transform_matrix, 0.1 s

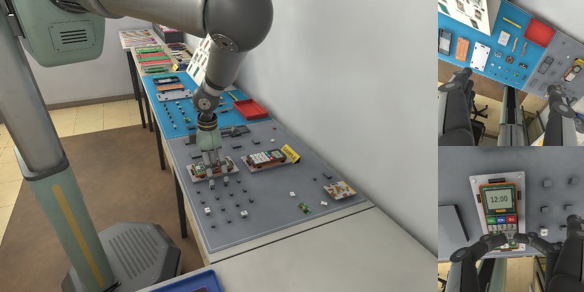R 288 -350 39, 1 0 -100, -34 -94 0, 10, tips 0 -16 129, 23 95 135, 0 11 131, -23 98 133. L 597 53 428, 0 0 -100, 0 -100 0, 126, tips 0 76 145, 23 -74 147, 0 -74 147, -23 -74 147. Base. Camera -113 -866 557, 54 63 -56, 76 -65 0
right matrix: 0.940 -0.341 0.011 0.288 -0.341 -0.940 -0.004 -0.350 0.011 0.000 -1.000 0.039; gripper: 0.010; thumb: 0.000 -0.016 0.129; index: 0.023 0.095 0.135; middle: 0.000 0.011 0.131; ring: -0.023 0.098 0.133
left matrix: 1.000 0.001 -0.003 0.597 0.001 -1.000 0.002 0.053 -0.003 -0.002 -1.000 0.428; gripper: 0.126; thumb: 0.000 0.076 0.145; index: 0.023 -0.074 0.147; middle: 0.000 -0.074 0.147; ring: -0.023 -0.074 0.147
base: 0.000 0.000 0.000

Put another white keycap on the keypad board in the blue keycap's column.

right matrix: 0.940 -0.341 0.011 0.288 -0.341 -0.940 -0.001 -0.336 0.011 -0.003 -1.000 0.036; gripper: 0.006; thumb: 0.000 -0.015 0.128; middle: 0.000 0.009 0.130
left matrix: 1.000 0.000 -0.003 0.595 0.000 -1.000 0.002 0.052 -0.003 -0.002 -1.000 0.429
